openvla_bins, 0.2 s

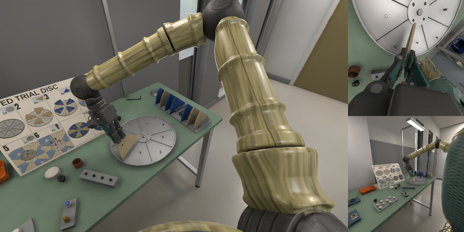R -231 87 664, 32 80 51, 86 -2 -51, 6. Base. Head -31 41. Camera 612, 0 -76 -65

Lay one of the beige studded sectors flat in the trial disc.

128 129 129 128 128 128 0 128 128 128 128 128
